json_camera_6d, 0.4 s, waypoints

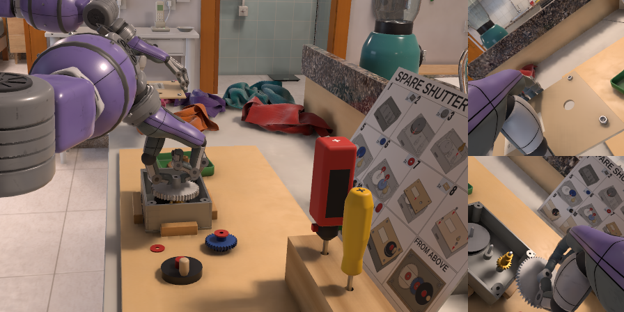R -89 46 879, -3 94 33, 92 -10 38, 3, tips 18 33 106, 18 59 108, 7 44 63, -10 42 56. L -183 -153 1353, 8 95 32, -98 13 -15, 96, tips 15 16 120, 21 -112 120, 5 -113 121, -12 -112 119. Base. Camera 445, 3 -94 -33
{"right": {"position": [-0.089, 0.046, 0.879], "rotation": [-0.397, -0.318, 0.861, 0.917, -0.102, 0.385], "gripper": 0.003, "thumb": [0.018, 0.033, 0.106], "index": [0.018, 0.059, 0.108], "middle": [0.007, 0.044, 0.063], "ring": [-0.010, 0.042, 0.056]}, "left": {"position": [-0.183, -0.153, 1.353], "rotation": [0.186, 0.297, -0.937, -0.979, 0.134, -0.152], "gripper": 0.096, "thumb": [0.015, 0.016, 0.120], "index": [0.021, -0.112, 0.120], "middle": [0.005, -0.113, 0.121], "ring": [-0.012, -0.112, 0.119]}, "base": [0.000, 0.000, 0.000]}

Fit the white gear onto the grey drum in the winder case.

{"right": {"position": [-0.106, 0.004, 1.010], "rotation": [-0.512, -0.302, 0.804, 0.858, -0.144, 0.492], "gripper": 0.000, "thumb": [0.018, 0.038, 0.104], "index": [0.019, 0.052, 0.105], "middle": [0.007, 0.044, 0.063], "ring": [-0.010, 0.042, 0.056]}, "left": {"position": [-0.184, -0.153, 1.353], "rotation": [0.186, 0.296, -0.937, -0.979, 0.135, -0.152], "gripper": 0.096, "thumb": [0.013, 0.007, 0.122], "index": [0.021, -0.101, 0.123], "middle": [0.005, -0.110, 0.122], "ring": [-0.012, -0.106, 0.121]}, "base": [0.000, 0.000, 0.000]}
